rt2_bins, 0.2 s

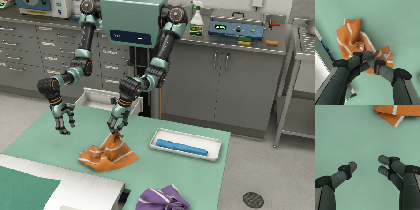R 586 -154 920, -5 26 -96, 100 0 -5, 40, tips 0 -29 146, 12 28 146, -12 28 147. L 614 94 980, 13 -29 -95, -79 55 -28, 0, tips 0 8 144, 12 1 146, -12 -2 145. Base. Camera 1689 589 1884, -81 -23 -55, -28 96 1

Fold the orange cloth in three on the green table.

0 128 128 128 128 128 128 173 128 128 128 128 128 128 128 128 128 128 127 131 128 125 113 255 128 128 128 128 128 128 128 128 128 128 128 128
